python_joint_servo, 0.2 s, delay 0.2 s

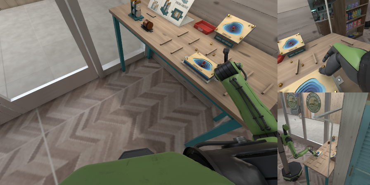R joints 3 53 105 -79 131, 521 -540 62, 74 -16 -66, -21 -98 0, 13, tips 15 27 124, 15 66 125, 6 44 75, -10 41 66. Torso joints 659. Base. Head -8 58. Camera 119 -10 540, 53 -7 -85, -14 -99 0
arm.servo_j([0.055, 0.917, 1.831, -1.387, 2.283])
arm.gripper.move(0.013)
arm.move_thumb(0.015, 0.027, 0.124)
arm.move_index(0.015, 0.066, 0.125)
arm.move_middle(0.006, 0.044, 0.075)
arm.move_ring(-0.010, 0.041, 0.066)
torso.move(0.659)
base.move(0.000, 0.000, 0.000)
head.move(-0.141, 1.011)

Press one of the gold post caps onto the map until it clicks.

arm.servo_j([0.018, 0.920, 1.814, -1.318, 2.292])
arm.move_index(0.015, 0.067, 0.125)
arm.move_ring(-0.010, 0.041, 0.065)
